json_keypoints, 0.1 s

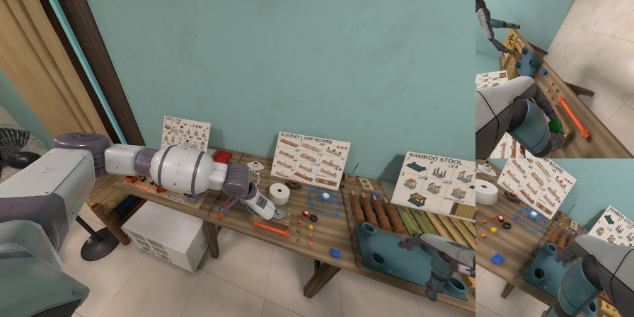R 494 -430 991, -7 0 -100, 100 0 -7, 119, tips 21 -14 152, 30 130 154, 6 130 154. L 535 79 966, 43 15 -89, 7 98 20, 13, tips 22 -35 153, 23 -82 154, 9 -56 79. Base. Camera 125 29 1553, 76 27 -60, 34 -94 0
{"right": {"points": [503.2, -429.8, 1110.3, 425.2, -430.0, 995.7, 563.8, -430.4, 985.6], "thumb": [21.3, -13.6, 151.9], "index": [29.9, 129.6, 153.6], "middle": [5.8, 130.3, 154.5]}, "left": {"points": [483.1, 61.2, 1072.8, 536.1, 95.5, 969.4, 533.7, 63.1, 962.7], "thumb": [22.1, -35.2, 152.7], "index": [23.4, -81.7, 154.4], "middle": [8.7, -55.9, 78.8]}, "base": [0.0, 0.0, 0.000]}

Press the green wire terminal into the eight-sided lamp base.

{"right": {"points": [503.0, -429.5, 1109.9, 424.9, -429.9, 995.4, 563.5, -430.2, 985.1], "thumb": [21.2, -13.5, 151.9], "index": [30.0, 129.5, 153.6], "middle": [5.7, 130.2, 154.5]}, "left": {"points": [481.4, 78.1, 1060.4, 546.5, 109.7, 964.2, 547.0, 90.1, 960.2], "thumb": [23.5, -51.6, 148.6], "index": [25.9, -65.0, 149.6], "middle": [8.8, -56.0, 78.8]}, "base": [-0.1, -0.1, 0.000]}
